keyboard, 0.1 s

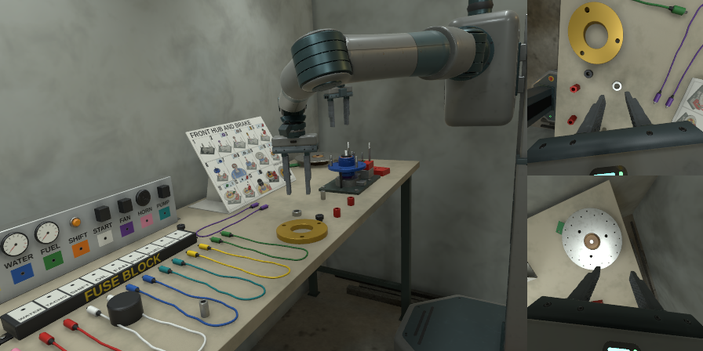R 335 210 1724, 0 100 0, 90 0 43, 69. L 76 319 1067, 0 100 1, -97 0 24, 46. Base. Camera 394, -2 24 97, 100 9 0

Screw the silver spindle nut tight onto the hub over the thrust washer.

L> f8 s1
